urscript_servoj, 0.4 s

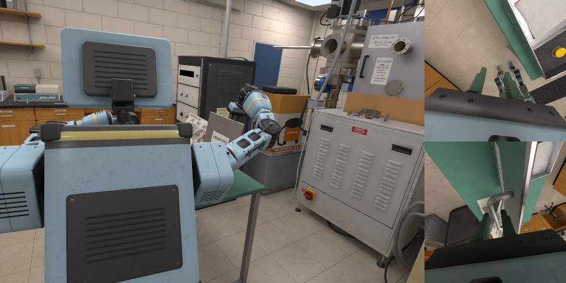R joints 150 69 -99 65 -73 93 -9, 542 -548 331, 40 24 -89, -19 97 18, 24. L joints 119 8 -82 89 -88 99 -136, 467 -30 162, 1 0 -100, -62 -78 -1, 38. Torso joints 416. Base. Camera -616 5 625, 89 -35 -30, -34 -94 8
servoj([2.6225, 1.1961, -1.7351, 1.1426, -1.2685, 1.6172, -0.1490]) # right
rq_move(199) # right
servoj([2.0714, 0.1313, -1.4245, 1.5591, -1.5302, 1.7266, -2.3777]) # left
rq_move(166) # left
set_torso([0.416])
set_base([0.000, 0.000, 0.0000])

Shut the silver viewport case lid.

servoj([2.6217, 1.1945, -1.7346, 1.1419, -1.2677, 1.6164, -0.1480]) # right
rq_move(210) # right
set_base([0.000, 0.000, -0.0001])
